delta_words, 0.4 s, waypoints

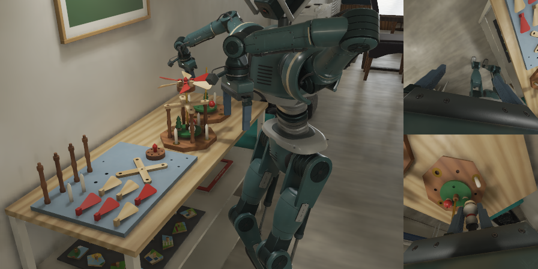R -70 659 2093, 22 96 19, -57 -3 82, 29. L 87 455 1074, 0 100 0, -37 0 93, 110. Base. Camera 1613, -1 42 91, 100 3 0

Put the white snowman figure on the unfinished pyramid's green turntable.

R left 16 down 38 near 53 tipaway 0 close 29 L right 0 B500500500
